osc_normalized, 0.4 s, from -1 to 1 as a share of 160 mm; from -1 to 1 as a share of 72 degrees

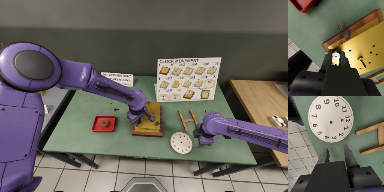R 351 -286 50, 0 0 -100, 100 -6 0, 44. L 441 35 93, 0 0 -100, 69 -73 0, 24. Base. Head 0 50. Camera 127 0 696, 64 0 -77, 0 -100 0

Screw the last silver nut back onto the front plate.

[0.000, 0.000, 0.000, 0.000, 0.000, 0.000, 0.07, -0.002, 0.001, -0.006, 0.001, 0.000, -0.520, 1.00, 0.000, 0.000, 0.000, 0.000, 0.000]
